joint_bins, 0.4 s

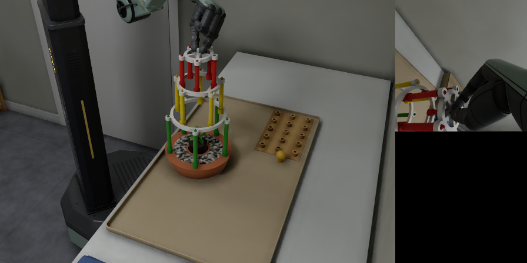R joints 74 12 124 -17 -83 -29, 159 -551 404, -44 -36 -82, 48 -87 13, 0, tips 20 44 149, 22 66 150, 8 54 76, -13 52 68. Torso joints 825. Base. Camera -276 -1494 907, 33 72 -60, 91 -41 0

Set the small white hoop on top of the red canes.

128 124 124 128 135 130 0 128 128 128 128 128 128 128 128 128 128 128 128 128 128 128 128
